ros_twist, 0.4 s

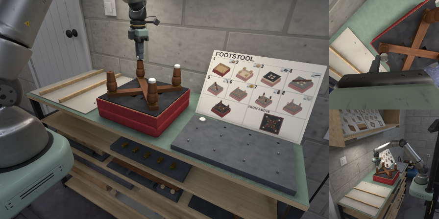R 628 38 228, 0 0 -100, -50 -87 0, 24. Base. Camera -91 -503 457, 75 42 -51, 50 -87 2

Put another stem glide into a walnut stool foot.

twist: {linear: {x: 0.000, y: 0.000, z: -0.024}, angular: {x: 0.00, y: 0.00, z: 0.00}}
gripper: {position: 0.000}
cmd_vel: {linear: {x: 0.000, y: 0.000}, angular: {z: 0.000}}
